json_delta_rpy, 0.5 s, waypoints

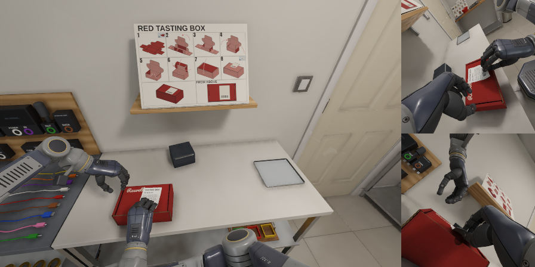R 465 156 917, 84 -10 -53, 53 4 85, 0, tips 15 41 124, 21 53 125, 4 52 124, -12 48 121, -28 51 109. L 525 260 958, -7 -3 -100, -28 96 -1, 25, tips 15 -27 124, 21 -67 125, 4 -67 125, -12 -67 122, -27 -70 110. Base. Head -7 36. Camera 121 -8 1477, 81 -10 -58, -12 -99 0

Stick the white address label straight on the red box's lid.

{"right": {"position": {"x": 6.0, "y": -0.7, "z": 8.0}, "rotation": {"roll": 0.0, "pitch": 0.1, "yaw": 0.0}, "thumb": {"thumb_x": 0.8, "thumb_y": 10.3, "thumb_z": -3.9}, "index": {"index_x": -0.1, "index_y": -5.9, "index_z": -2.7}, "middle": {"middle_x": 0.0, "middle_y": -3.0, "middle_z": -1.0}, "ring": {"ring_x": 0.1, "ring_y": 0.5, "ring_z": -0.3}, "little": {"little_x": 0.0, "little_y": -0.1, "little_z": 0.0}}, "left": {"position": {"x": -4.4, "y": -19.6, "z": -44.0}, "rotation": {"roll": 0.1, "pitch": 0.2, "yaw": -0.3}, "thumb": {"thumb_x": 0.1, "thumb_y": -1.1, "thumb_z": -0.4}, "index": {"index_x": 0.0, "index_y": 0.3, "index_z": 0.5}, "middle": {"middle_x": 0.0, "middle_y": 0.2, "middle_z": -0.1}, "ring": {"ring_x": 0.0, "ring_y": -0.1, "ring_z": 0.0}, "little": {"little_x": 0.0, "little_y": 0.1, "little_z": 0.0}}, "base": {"forward": 0.3, "left": -0.8, "turn_left": 0.0}, "head": {"pan": 0.2, "tilt": 0.3}}
